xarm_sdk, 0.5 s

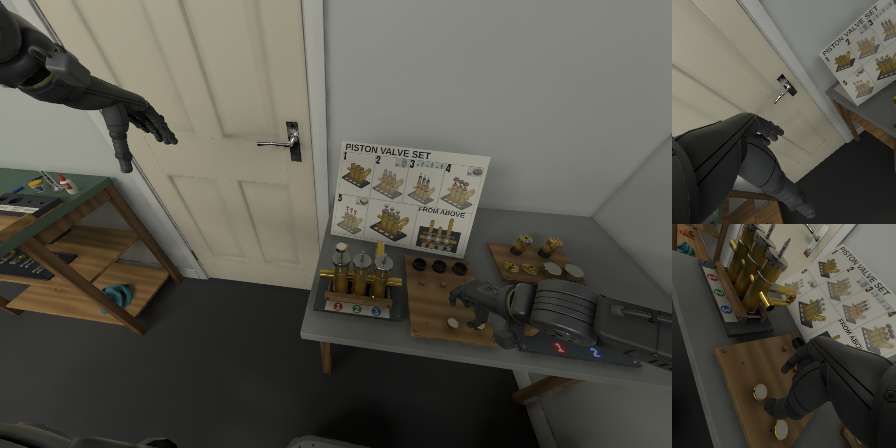R 419 -221 68, 0 0 -100, 86 51 0, 24, tips 13 14 104, 13 65 105, 6 37 62, -8 34 55, -18 33 50. L 445 368 386, 0 0 -100, -100 0 0, 81, tips 13 10 103, 18 -89 104, 3 -90 105, -11 -90 102, -24 -88 86. Base. Camera 134 13 562, 72 11 -68, 15 -99 0
right.set_servo_cartesian([418.7, -221.5, 68.3, -179.9, 0.0, 120.4])
right.set_gripper_position(256)
right.move_thumb(12.7, 14.0, 104.4)
right.move_index(12.6, 64.8, 105.1)
right.move_middle(5.6, 37.0, 62.2)
right.move_ring(-8.2, 33.7, 55.0)
right.move_little(-17.9, 32.7, 50.2)
left.set_servo_cartesian([445.4, 367.6, 386.0, 179.9, 0.0, -90.0])
left.set_gripper_position(850)
left.move_thumb(12.6, 10.4, 103.3)
left.move_index(17.7, -89.1, 104.2)
left.move_middle(3.4, -89.6, 105.2)
left.move_ring(-10.5, -90.1, 102.1)
left.move_little(-23.6, -87.9, 85.7)
base.move(0.0, 0.0, 0.0)

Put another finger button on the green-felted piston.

right.set_servo_cartesian([418.6, -221.8, 47.6, -180.0, 0.0, 121.1])
right.set_gripper_position(261)
right.move_thumb(12.7, 14.1, 104.4)
right.move_index(12.7, 64.5, 105.1)
right.move_middle(5.6, 37.1, 61.5)
right.move_ring(-8.2, 33.7, 55.1)
right.move_little(-17.7, 32.9, 50.0)
left.set_servo_cartesian([445.4, 368.0, 385.9, 180.0, -0.1, -90.0])
